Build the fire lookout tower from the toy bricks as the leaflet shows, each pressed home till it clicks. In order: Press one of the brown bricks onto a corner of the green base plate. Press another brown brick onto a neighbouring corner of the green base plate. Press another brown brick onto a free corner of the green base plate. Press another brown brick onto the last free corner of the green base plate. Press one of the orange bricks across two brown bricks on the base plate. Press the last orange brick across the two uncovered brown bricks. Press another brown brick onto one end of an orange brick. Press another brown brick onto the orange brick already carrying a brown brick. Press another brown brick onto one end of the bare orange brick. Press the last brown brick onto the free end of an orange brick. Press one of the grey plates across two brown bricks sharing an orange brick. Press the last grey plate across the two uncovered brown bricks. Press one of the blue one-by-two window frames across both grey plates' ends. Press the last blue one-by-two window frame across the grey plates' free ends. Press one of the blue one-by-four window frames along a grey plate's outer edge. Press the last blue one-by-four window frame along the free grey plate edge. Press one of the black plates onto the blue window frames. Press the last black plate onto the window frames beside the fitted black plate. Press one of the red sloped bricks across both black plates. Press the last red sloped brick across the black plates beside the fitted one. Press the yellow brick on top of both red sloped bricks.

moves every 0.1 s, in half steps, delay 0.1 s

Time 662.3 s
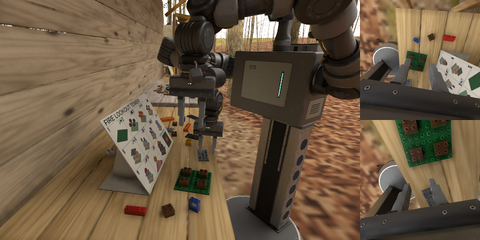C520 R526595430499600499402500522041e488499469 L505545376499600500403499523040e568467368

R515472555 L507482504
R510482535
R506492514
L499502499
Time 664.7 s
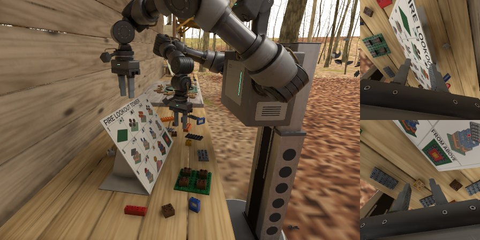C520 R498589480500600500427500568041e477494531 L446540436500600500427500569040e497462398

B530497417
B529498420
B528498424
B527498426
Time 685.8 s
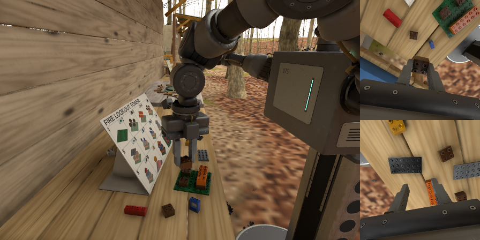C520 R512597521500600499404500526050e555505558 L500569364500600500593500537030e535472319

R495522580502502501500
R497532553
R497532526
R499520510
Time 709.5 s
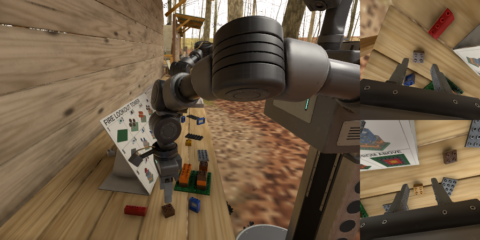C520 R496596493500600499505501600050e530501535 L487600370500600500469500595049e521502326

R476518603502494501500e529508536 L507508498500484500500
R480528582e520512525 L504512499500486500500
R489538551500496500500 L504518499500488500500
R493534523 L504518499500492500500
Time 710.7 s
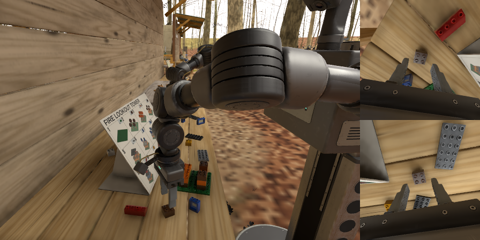C520 R491604514500600500501500600050e536506544 L489604369500600500457500590049e521506325

R499556498500496500500e494548500 L498556499500502500500
R500554500e494538498 L500554500
R500536500 L500536500
L502514501
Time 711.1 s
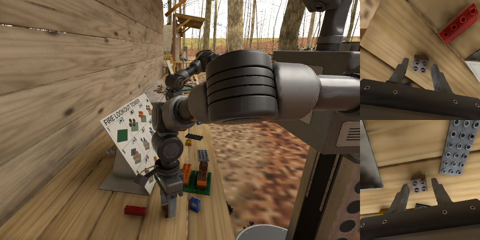C520 R491614514500600500499500600050e535513543 L489614369500600500457500591049e520512326

L502504499
hold
R500500500
R500500500500500500460 L500500500500500500460
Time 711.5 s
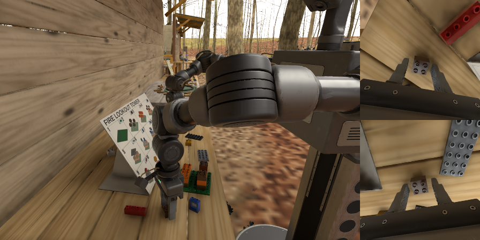C520 R491614514500600500499500600050e534514543 L489615369500600500458500591049e520514327

R500500500500500500460 L500498500500500500460
R500500500500500500460 L500498500500500500460
R500500500500500500467 L500498500500500500460
L500500500500500500469
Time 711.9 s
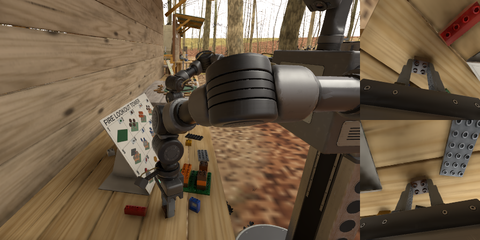C520 R491615514500600500499500600031e534514543 L489614369500600500458500591031e520514327

hold
R500496500 L500496500
R500472500500502500500 L496474499
R501444498 L487450496
R501414490500504500500 L457440490
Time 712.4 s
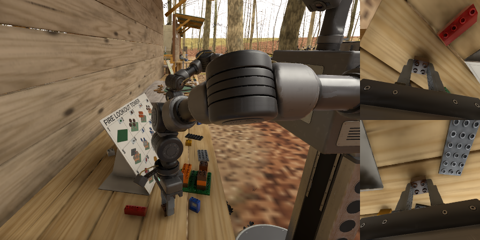C520 R490611514500600500500500600031e535513543 L488611369500600500457500591030e520513326

R505402476 L425446485e497464532
R504410449500504500500 L410456480
R506430423501506498500 L411462482
R510456401501506498500 L427470485
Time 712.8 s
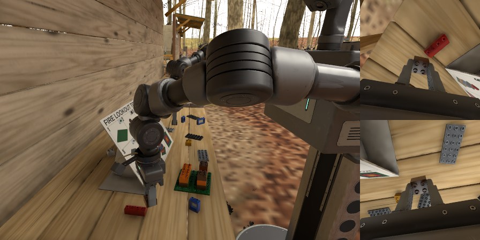C520 R491593507499600500502500600031e536504543 L474601366501600500457500591030e519506332

R512472389500504500500e458464438 L445476488
R513486385500504500500e455462426 L471488492
R513490385500504500500e454472422
R513492385500506500500e456488423
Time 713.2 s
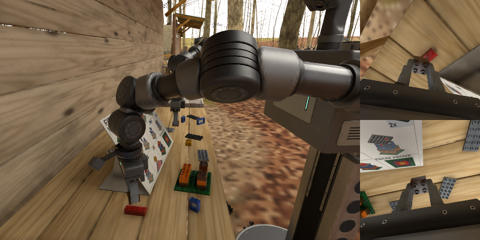C520 R493588485500600501506500600031e528497532 L464597364500600500457500591030e518506340

R513492385e458492421
R512492387498504499500e462492416
R513492385498504499500 L500498500
R511492384500506500500
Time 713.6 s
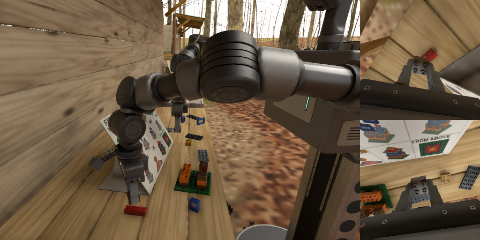C520 R496586462500600500509500600031e520494515 L464597364500600500458500591030e518506340

R513492385500506500500
R511492384500506500500
R511492384
R512492387500504500500
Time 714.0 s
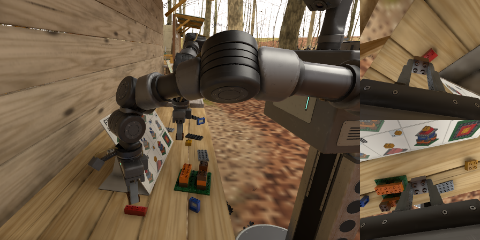C520 R498585438500600501513499599031e514494495 L464597364500600500457500591030e518506340

R512494387498506499500e498488393
R512498387498506499500e507480390
R511506391499504502500e510490393
R510526403499504502500
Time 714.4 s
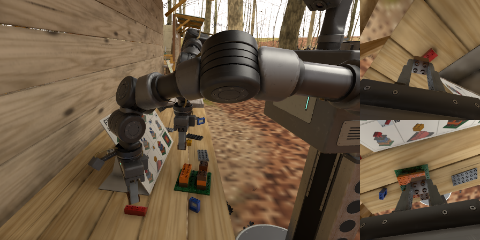C520 R500584415500600501517499599031e513492473 L464597364500600500457500591030e518506340

R508546423500504500500
R505556456500504500500
R501550482
R501530496498502501500
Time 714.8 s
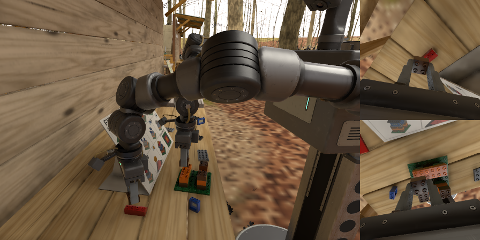C520 R502593402500600501519499598031e514498456 L464597364500600500457500591030e518506340

hold
hold
hold
hold
R500512500
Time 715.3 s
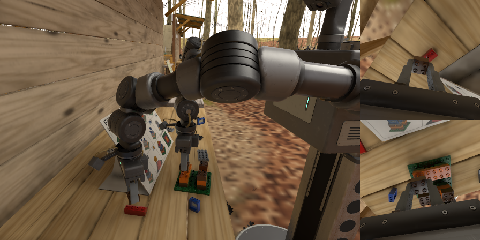C520 R502596401500600500520500598031e513501456 L464597364500600500458500591030e518506340

R500522500
R500528500
R500524500
R502520501
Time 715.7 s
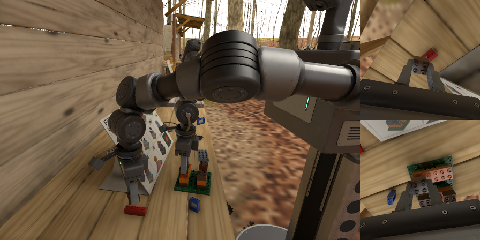C520 R502599401500600500520500598031e513504456 L464597364500600500458500591030e518506340

R500512500
R501506498
R503502497
R502502499
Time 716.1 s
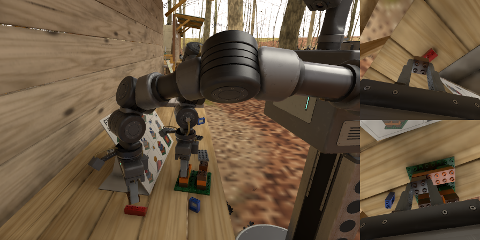C520 R502602401500600500520500598031e513506455 L464597364500600500457500591030e518506340

R501500502
R499500504
R497500503
R496502499
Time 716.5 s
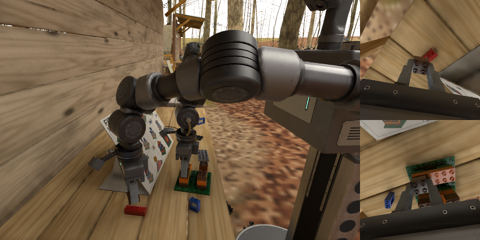C520 R502602401500600500520500598031e513506455 L464597364500600500457500591030e518506340

R499504498
R501512498
R502518501
R502518501
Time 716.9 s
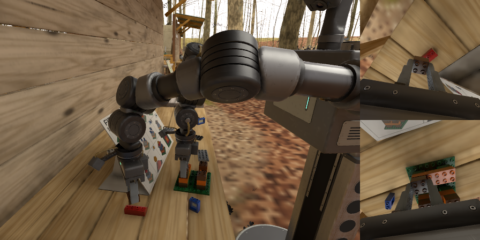C520 R502603401499600500520500598031e513506455 L464597364500600500457500591030e518506340

hold
R502508501
R502502501
R502500501
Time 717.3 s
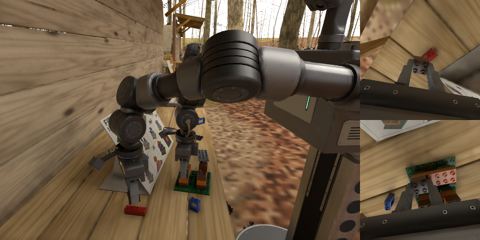C520 R502603401499600500520500598031e513507455 L464597364500600500458500591030e518506340

hold
hold
R502500501501500498540
R502500501501500498540
R500500500500500500540
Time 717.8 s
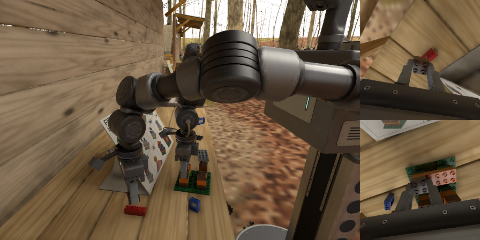C520 R502603401500600500520500598031e513507455 L464597364500600500457500591030e518506340

R500500500500500500540
R500500500500500500540
R502500501500500500540
R500500500500500500536
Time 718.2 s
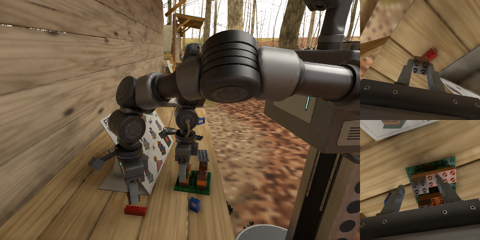C520 R502603401500600500520500598071e513507455 L464597364500600500457500591030e518506340

hold
hold
hold
R502486501 L505500506500502500500
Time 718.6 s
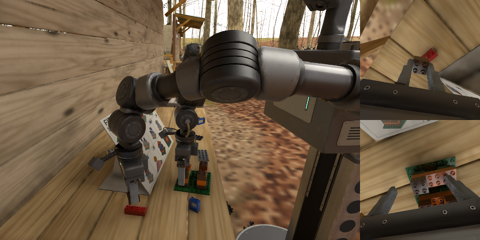C520 R502603401500600500520500598107e513507455 L464597364500600500457500591030e518506340

R503460503500498500500 L511498514500508500500
R511448526500490500500 L517496522500512500500
R525458564500478500500e496452563 L521494527500514500500
R533478595500470500500 L527494535500514500500
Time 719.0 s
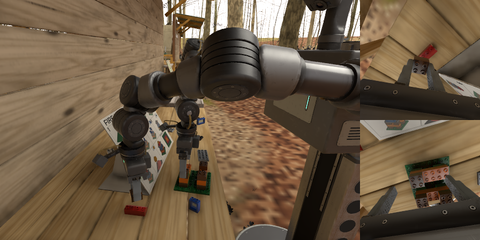C520 R503596404500600500515500599107e513502458 L467597367500600500463500593030e518505340

R530490611500468500500 L531492542500512500500
R523498613501468498500 L533492545500512500500
R517500613501468498500 L533492543500514500500
R508502615500468500500 L533492543501514498500
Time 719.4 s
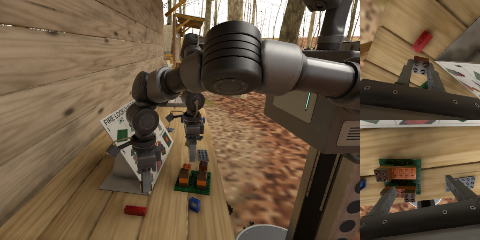C520 R509594426500600500493500600107e512496477 L473595375500600500471500596030e519502340

R501502617500466500500e515488604 L535492546501512498500
R496502615500468500500 L536494548500512500500
R490502614501468498500 L535494546502514501500
R487502615502468501500 L535494544502514501500
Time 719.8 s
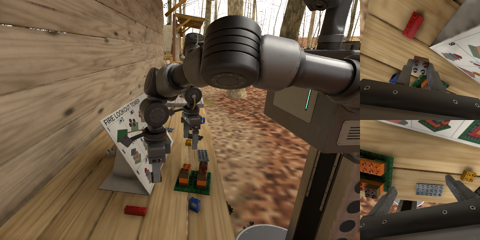C520 R509595449500600499470500595107e514494499 L480594384500600500480500598030e519500343

R483502614502468501500 L535492546500514500500
R482502613500468500500e542498591 L535492546500514500500
R477502614500466500500e546508593 L535492546501514498500
R473502613500466500500e548520591 L535492544501512498500
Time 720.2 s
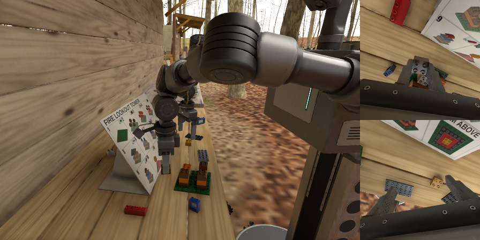C520 R506595473500600500449500586107e522494520 L487592393500600500490500600030e519498346

R472502611502468501500 L535492544500512500500
R470502610502468501500 L535492546500514500500
R467500607502468501500e543522560 L533494545500514500500
R460502607500468500500 L533494543500512500500
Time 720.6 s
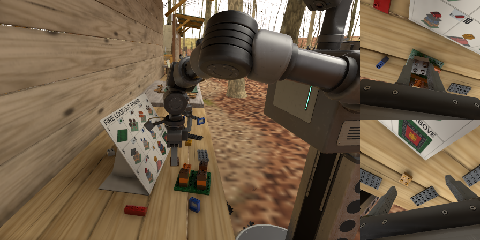C520 R500596495500600500431500572107e532497537 L494591403500600500500500600030e519497351

R455504606500468500500 L533494543500512500500
R448504601500466500500 L533496543500514500500
R440502597502466501500 L532498541500514500500
R436506590502466501500e491520495 L527504535500514500500
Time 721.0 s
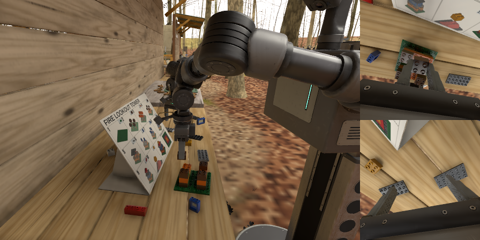C520 R490596517500600499416501555107e538501544 L500590411500600500509500600030e520496358

R436514577501468502500e478526483 L523512530501512498500
R448526558501470502500e478532483 L515522519501512498500
R465536536502476501500e481534486 L509530511500510500500
R483534516502484501500 L503526503
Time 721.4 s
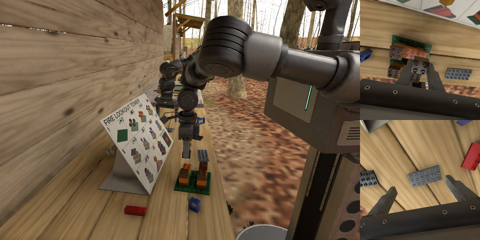C520 R479600531500600500407500536107e535505542 L504593417500600500518500598030e520497363

L502514501
hold
R501498498
hold
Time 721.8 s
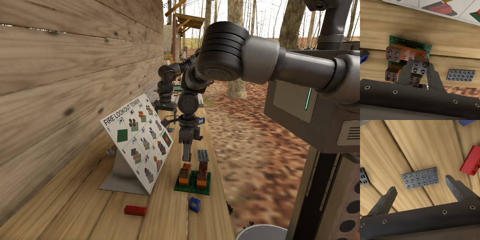C520 R477603532500600500405500531107e533509541 L505596417500600500519500598030e520499364

R500504500500500500503 L500502500
R500520500 L501514498500502500500
R502538501 L502524499
R502548501 L502528499
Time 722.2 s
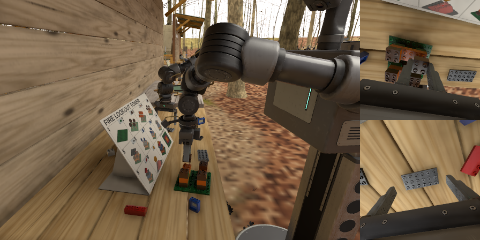C520 R477606532500600500405500531110e533510541 L505597417500600500520500598030e520500364

R500546500 L502526501e499510504
R500538500 L500520500
R501528498 L500514500
R501516498 L502506501
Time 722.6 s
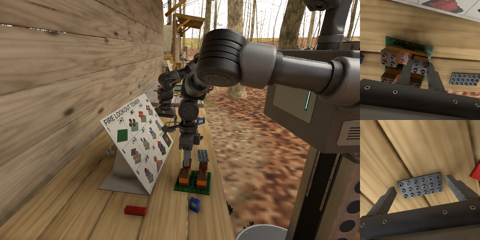C520 R477615533500600500405500531110e531515540 L505602417500600500520500598030e519503365

L504504501
R500500500 L502502499
L503502497
L499502496
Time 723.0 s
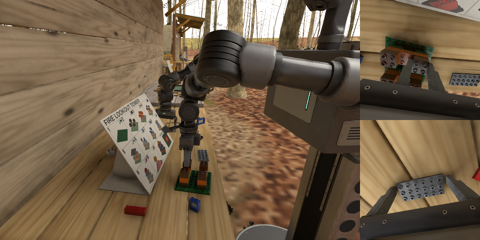C520 R477616532500600500405500531110e531517539 L505602417500600500520500598030e519503365

hold
L496504499
L498506501
L499514502
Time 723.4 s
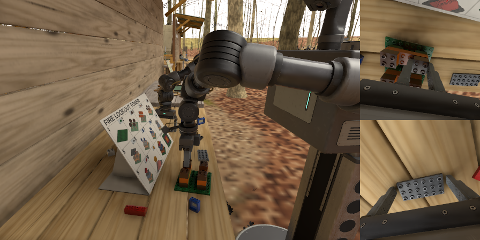C520 R477616532500600500405500531110e531517540 L505603417500600500520500598030e519503365

L500522500
L500520500
hold
L500510500
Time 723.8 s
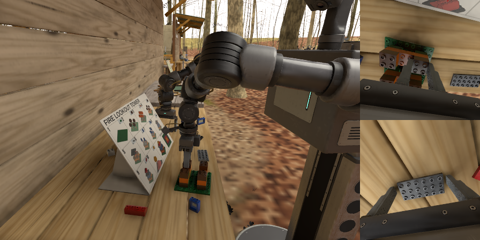C520 R478616532500600500405499531110e531517539 L505603417500600500520500598030e519504365

L500506500
L500504500
hold
hold
L500500500
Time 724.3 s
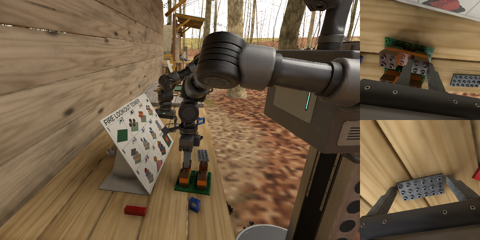C520 R477616532500600500405500531110e531517540 L505603417500600500520500598030e519504365

hold
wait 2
R500500500500500500460 L500500500500500500510
R500500500500500500460
R500500500500500500460
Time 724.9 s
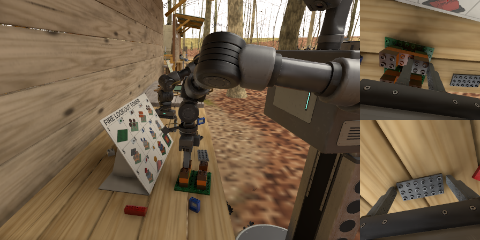C520 R477616533500600500405500531109e531517540 L505603417500600500520500598030e519504365

R500500500500500500460
R500500500500500500490
R501500498500500500490
R503490497500502500490 L501492498
R511470491500508500500 L501470498
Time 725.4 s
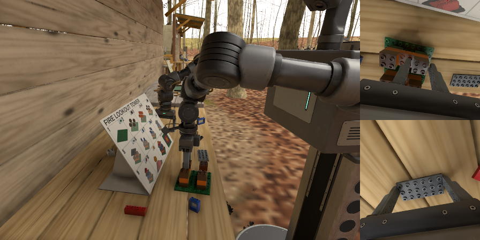C520 R477616532500600500405500531095e531517539 L505603417500600500520500598040e519504365

R526454474500516500500 L507450490
R552456449500526500500 L520442468
R570468425500530500500 L532454441
R570476410500534500500 L541478418
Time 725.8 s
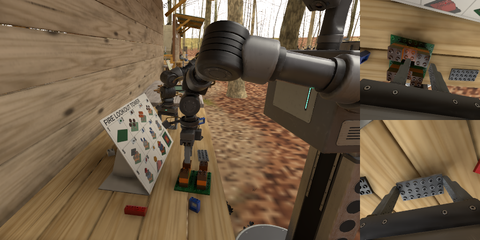C520 R483609527500600500409499541095e535513544 L507595414500600500520500598040e520498361

R564480402499534498500 L548500406
R557482398499534498500 L549510404e504494409
R552484392499534498500 L551510404e507496410
R545484390498534499500 L551510404e511498412
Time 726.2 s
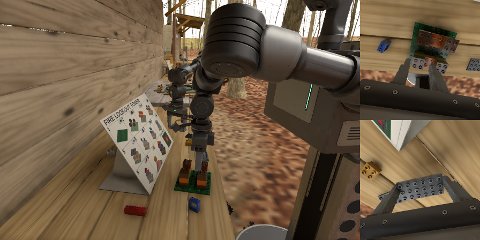C520 R496605508500600500421499561095e537511546 L516593397500600500520500598040e520495343

R541484389500534500500e456488450 L550510406e514500415
R535482387500534500500e450480435 L544510413
R532482384501536498500e444466419 L539508424
R527482385499536498500e447472412 L532506441
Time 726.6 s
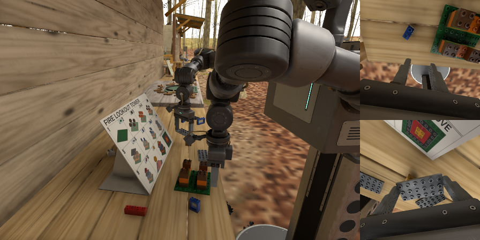C520 R504601486499600500438499578095e529509536 L525595378499600500520500598040e523495326

R523482386498536499500e451482411 L522504459
R520482387498534499500e455486404 L512502481
R517484386500534500500e458470394 L504500495
R513484385500534500500e464472387
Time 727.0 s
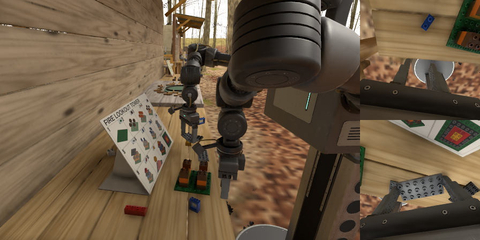C520 R509598463500600500459500591095e519504517 L530596369500600500520500598040e525495317

R509482384500536500500e472478390
R503482382500536500500e477488391
R495482382500534500500
R486486383500534500500
